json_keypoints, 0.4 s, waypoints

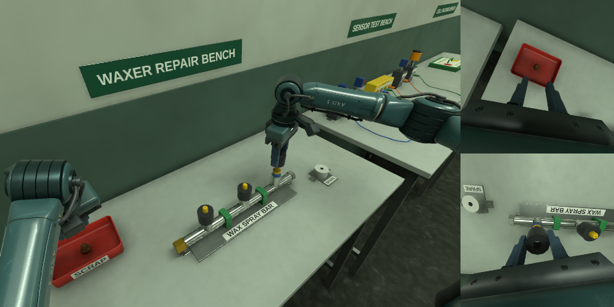R 578 -129 998, -1 0 -100, -39 92 1, 41. L 613 399 1015, 44 14 -89, 29 -96 -1, 36. Base. Camera 193 275 1419, 68 -42 -60, -53 -85 -1
{"right": {"points": [579.4, -129.0, 1118.2, 590.1, -156.7, 998.0, 566.3, -100.4, 998.4]}, "left": {"points": [560.4, 382.8, 1121.8, 621.1, 372.8, 1015.0, 605.1, 426.1, 1015.5]}, "base": [0.0, 0.0, 0.000]}

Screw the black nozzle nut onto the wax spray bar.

{"right": {"points": [578.2, -129.1, 1099.5, 587.0, -152.4, 979.3, 567.0, -104.9, 979.7]}, "left": {"points": [560.4, 382.9, 1121.8, 621.1, 372.9, 1015.0, 605.1, 426.2, 1015.5]}, "base": [-0.1, 0.0, 0.000]}
